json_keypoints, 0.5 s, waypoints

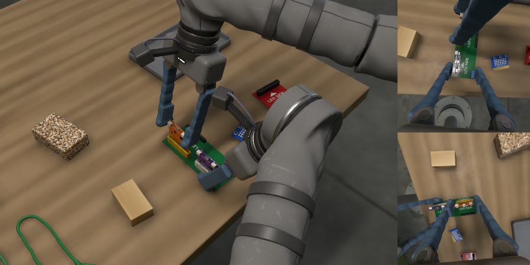R 689 -19 63, 0 26 -96, 100 -3 0, 50. L 593 -37 20, 50 -2 -86, -5 -100 0, 59. Camera 279 327 651, 48 -46 -75, -69 -72 1
{"right": {"points": [688.8, -50.8, 178.4, 654.0, -18.1, 62.8, 724.5, -20.1, 62.6]}, "left": {"points": [532.4, -34.7, 123.4, 590.9, -77.0, 19.7, 594.6, 2.1, 19.8]}}

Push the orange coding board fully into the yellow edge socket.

{"right": {"points": [689.2, -51.1, 166.6, 660.8, -18.3, 51.1, 718.4, -20.4, 50.7]}, "left": {"points": [532.0, -34.5, 122.5, 590.9, -72.1, 19.0, 594.4, -3.4, 18.9]}}
